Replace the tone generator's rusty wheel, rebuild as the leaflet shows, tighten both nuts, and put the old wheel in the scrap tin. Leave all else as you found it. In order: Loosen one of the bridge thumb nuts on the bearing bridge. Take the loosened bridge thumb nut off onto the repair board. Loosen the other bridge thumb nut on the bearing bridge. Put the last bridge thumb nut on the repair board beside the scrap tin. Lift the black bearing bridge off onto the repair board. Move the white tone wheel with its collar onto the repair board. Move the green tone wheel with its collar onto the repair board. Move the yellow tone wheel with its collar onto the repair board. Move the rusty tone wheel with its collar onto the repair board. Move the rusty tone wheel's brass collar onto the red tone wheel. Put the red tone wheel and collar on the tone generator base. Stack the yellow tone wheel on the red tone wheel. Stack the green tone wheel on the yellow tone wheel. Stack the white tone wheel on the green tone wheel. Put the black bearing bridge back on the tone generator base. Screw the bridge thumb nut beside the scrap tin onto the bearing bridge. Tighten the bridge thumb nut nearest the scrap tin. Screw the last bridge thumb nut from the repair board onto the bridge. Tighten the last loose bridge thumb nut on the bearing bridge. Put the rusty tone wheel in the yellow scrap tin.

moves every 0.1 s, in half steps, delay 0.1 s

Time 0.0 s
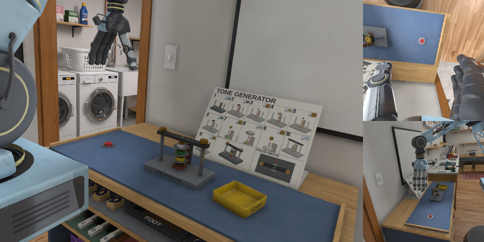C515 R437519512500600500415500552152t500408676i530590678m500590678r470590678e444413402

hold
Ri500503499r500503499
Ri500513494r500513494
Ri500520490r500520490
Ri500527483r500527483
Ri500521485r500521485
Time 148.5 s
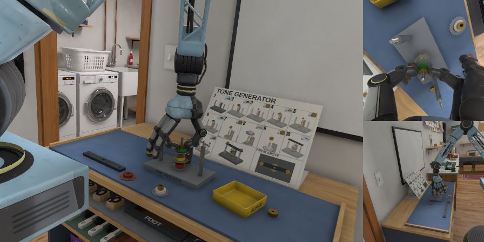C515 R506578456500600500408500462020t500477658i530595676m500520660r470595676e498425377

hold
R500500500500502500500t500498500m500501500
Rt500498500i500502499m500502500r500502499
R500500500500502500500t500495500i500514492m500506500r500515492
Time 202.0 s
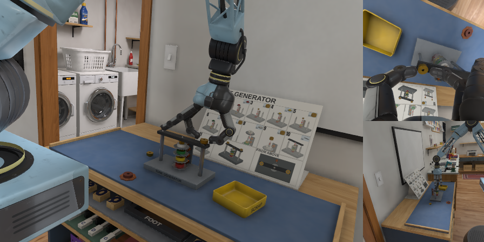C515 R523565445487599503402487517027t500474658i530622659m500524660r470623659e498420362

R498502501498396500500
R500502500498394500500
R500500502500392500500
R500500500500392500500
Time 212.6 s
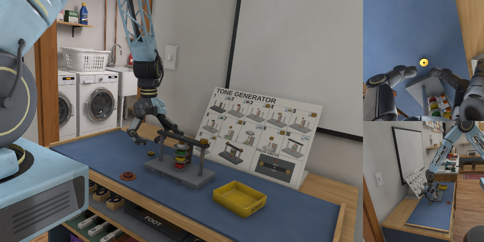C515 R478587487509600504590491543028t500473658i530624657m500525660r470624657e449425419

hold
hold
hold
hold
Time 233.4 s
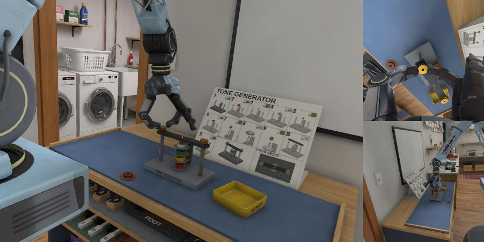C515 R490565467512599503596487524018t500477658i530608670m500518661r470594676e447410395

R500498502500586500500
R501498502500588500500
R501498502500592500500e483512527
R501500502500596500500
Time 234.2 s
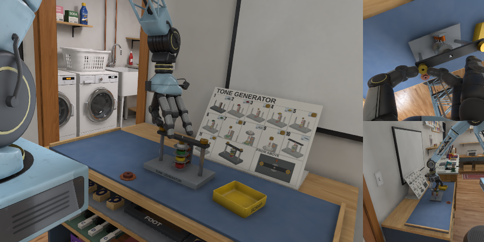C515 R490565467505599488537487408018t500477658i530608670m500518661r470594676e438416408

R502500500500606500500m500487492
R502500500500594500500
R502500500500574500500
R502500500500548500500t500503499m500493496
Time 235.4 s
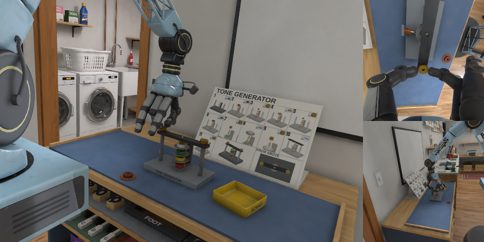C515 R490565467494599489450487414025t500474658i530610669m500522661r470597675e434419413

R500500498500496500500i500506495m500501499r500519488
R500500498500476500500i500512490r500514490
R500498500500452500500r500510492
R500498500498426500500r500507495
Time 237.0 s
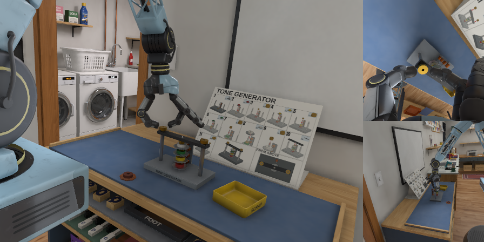C515 R490565468513599503597487522027t500473658i530623659m500524660r470622659e448410395

R500500498500422500500
R500500500500422500500
R502498500500424500500e547498470
R502500500500424502500
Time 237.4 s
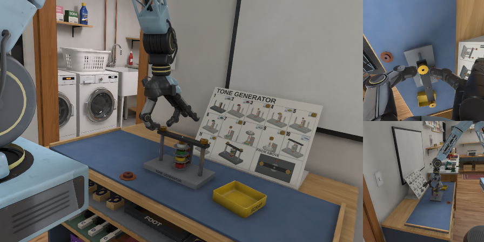C515 R490565468509599509566487574027t500473658i530622659m500524660r470622659e456409389

R502500499500422502500
R500500498501424502500
R500500500501424502500
R500502500500422500500
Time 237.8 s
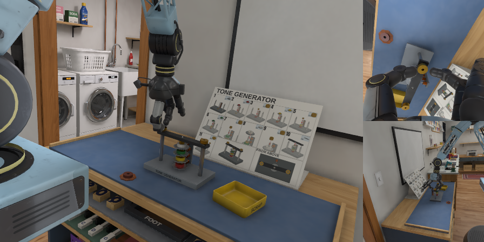C515 R490564468502599513514487598027t500473658i530622659m500524660r470622659e466410384

R500502500500422500500
R500500500500420502500
R502500499500416502500
R502502499498412501500
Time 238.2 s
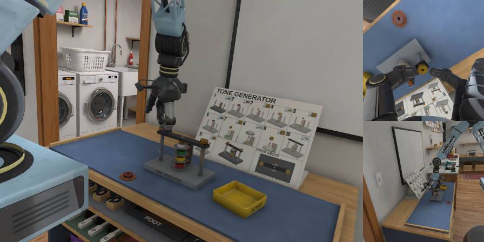C515 R490564468494599512455487588027t500473658i530622659m500524660r470622659e477413380

R500502500498410500500
R500502500500406500500
R500500500500404500500
R500500500500402502500
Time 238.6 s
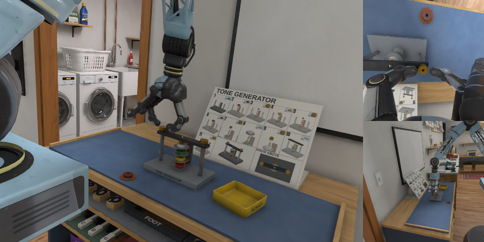C515 R490564468488599505408487537027t500473658i530622659m500524660r470622659e490419378

R500502502500400502500
R500502502498396500500
R500500502498394500500e551540502
R498500500500394500500
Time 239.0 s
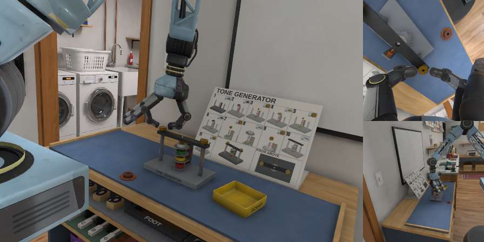C515 R490564468488599495409487461027t500473658i530622659m500524660r470622659e501428378

R500502500500396500500
R500500500498396500500
R498502501498398500500t500501500i500502498m500498500r500503498
R500502500500414500500t500505500m500495500
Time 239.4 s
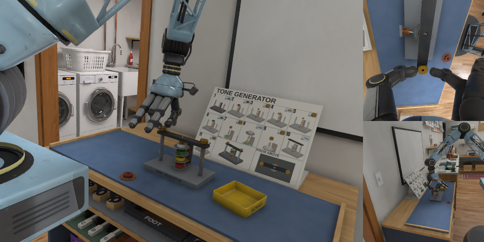C515 R490564467495599488466487407027t500473658i530622659m500524660r470622659e509435379

R498500500500436500500m500495500
R498500500500466498500t500504500m500495500
Rt500503500m500495500
Rt500499500m500499500
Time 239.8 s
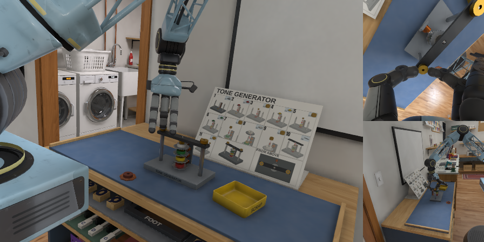C515 R490565467501599488505488401018t500477658i530621660m500519660r470624657e511437379

Rt500501498i500502498m500496497r500497502
Ri500499500r500494505
R500500500500502500500t500503499i500498501m500495498r500494505
R500498500500504500500t500504499i500499501m500494498r500495504
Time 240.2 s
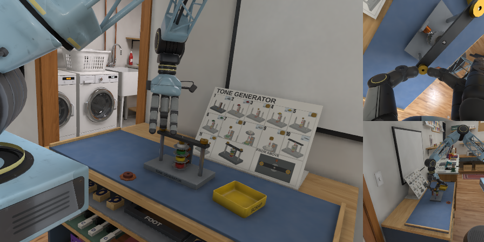C515 R490565467501599488504488401018t500477657i530618663m500518660r470620660e511437379

R500498500500522500500i500500499m500493498r500494505
R500500500500546500500t500505498i500500499m500492496r500493505
R500500500500574500500i500498502m500491496r500492505e485486501
R500500500500596500500t500506498i500492505r500492505
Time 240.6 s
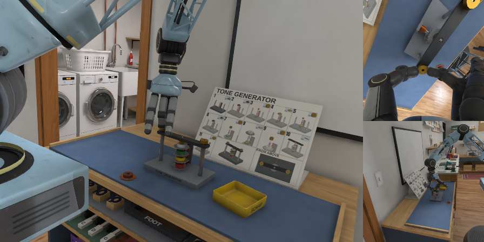C515 R490564467498599488479487403017t500478658i530615664m500518660r470613666e509434379

R500500500500604500500m500490495r500493505
R500500500500606500500t500507497i500492505m500489494r500494504
R500500500502606500500i500492505m500488494r500492504
R500500498500606500500i500492505r500493503
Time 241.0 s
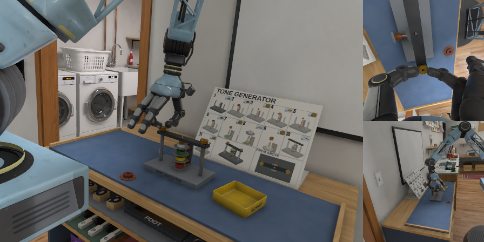C515 R490564468489599493416487447016t500478658i530607670m500518660r470604672e501427378

R500500500500604500500i500493504r500493503
R500500500500602500500
R500500500500600500500i500497501m500487493r500497502
R500500500500596500500
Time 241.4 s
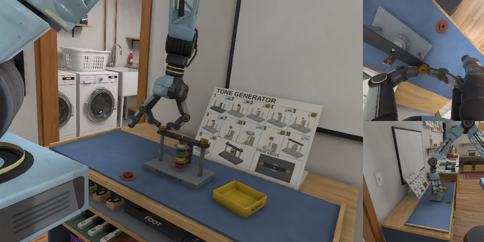C515 R490565468487599503404487524016t500478658i530599675m500518661r470597675e490420378

R500500500500594500500i500497501r500498501
R500500500502590500500
R500500500500588500500
R500500500500586500500
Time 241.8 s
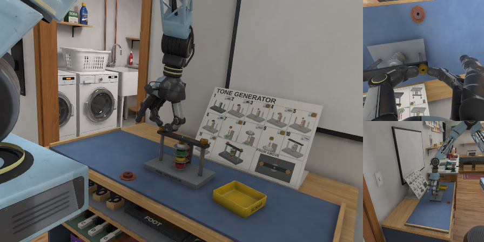C515 R490565468492599511443486581016t500478658i530596676m500518661r470594676e477414380

R500500500500584500500
R500498500500580500500
R500498500500578500500
R500498500500578498500
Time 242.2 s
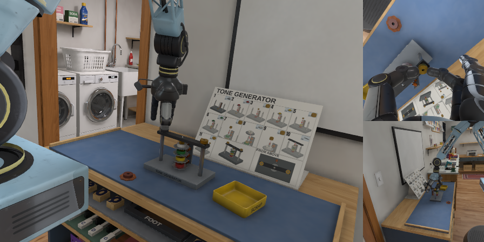C515 R490565468499599513502487599016t500478658i530596676m500518661r470594676e466410384

R500498500500578498500
R500498500500576500500
R500498500500576500500
R500498500500576500500
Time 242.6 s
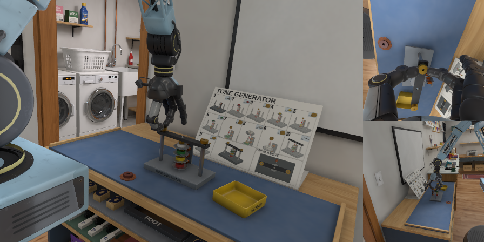C515 R490565468507599511557487581016t500478658i530596676m500517661r470594676e456409389

R500498500500578500500
R500498500500580500500
R500498500500580498500
R500498500500582498500
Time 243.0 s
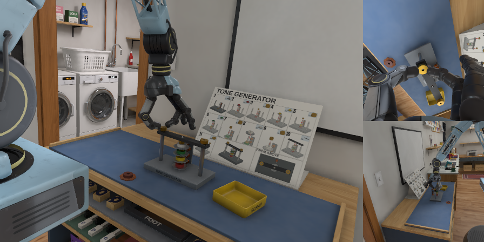C515 R490565468512599504593488534016t500478658i530596676m500517661r470594676e448410395

R500498500500584500500
R500498500500586500500
R500498500500590498500
R502498500500594498500e481512528
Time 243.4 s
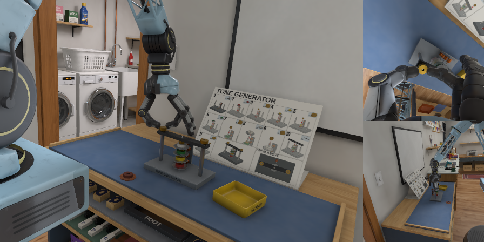C515 R490565467512599496594487470016t500478658i530596676m500517661r470594676e441413402

R502498500500598500500
R502498500500600500500
R502498500500602500500
R502498500500604500500
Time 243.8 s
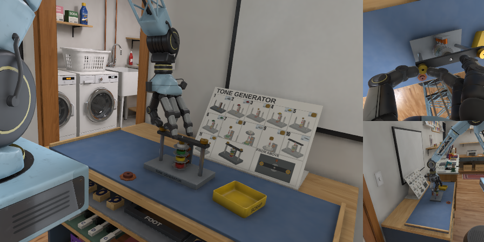C515 R490565467506599489548487413016t500478658i530596676m500517661r470594676e437416408

R502498500500606500500
R502498500500606500500
R502498500500590500500
R502500500500570500500i500499500m500489493
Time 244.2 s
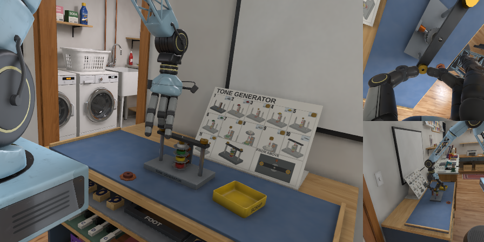C515 R490565467496599488471487405016t500478658i530596676m500517661r470594676e434419413

R502500500500542498500t500503499m500495497e480508514
R502498500500518498500t500499500i500501500m500499500
Ri500501500m500501500e488506507
Rt500498500
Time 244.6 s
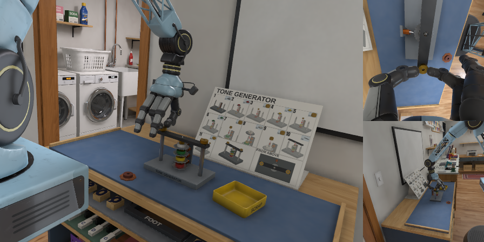C515 R490565467493599489446488417016t500478658i530596676m500518662r470594676e431420415

Rt500498500m500501499
Rt500497500m500502499
Rt500494500i500505497m500506500r500506497
Rt500496500i500516491m500505500r500518491
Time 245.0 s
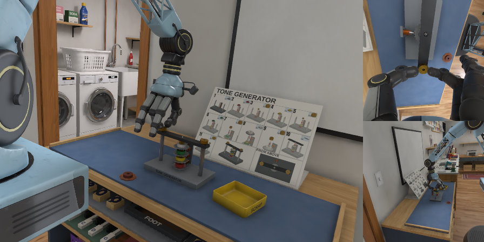C515 R490565467494599489447487416021t500476658i530596676m500520661r470595676e431420415

Rt500499500i500517490r500520489
R498500500500494500500i500516490m500501499r500518488
R498500500500472500500i500513491r500511491
R500500500500446500500i500511492r500509492
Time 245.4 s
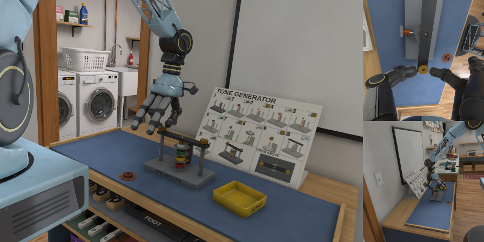C515 R490565467494599489451487414027t500473658i530615664m500524660r470617664e431420415

R502500499498418500500r500506495
R500500498498400500500i500503497r500504497
R498500500500394500500
R500498500500394500500i500502498
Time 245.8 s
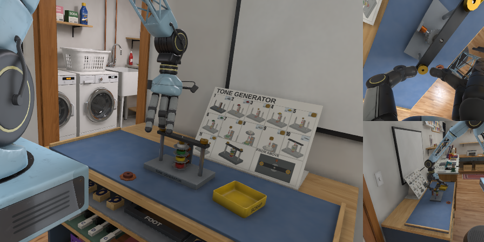C515 R490565467502599487513487402027t500474658i530622659m500524660r470625657e434417411

R500500500500396500500i500504496
R500500500500400500500
R500500500500402498500
R500498500500406498500
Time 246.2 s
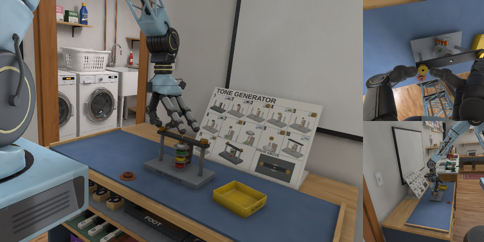C515 R491565467511599492579487441027t500474658i530622660m500524660r470624657e438414404

R498498500500410500500
R499500498500412502500
R500500498502414500500
R500500498502416500500
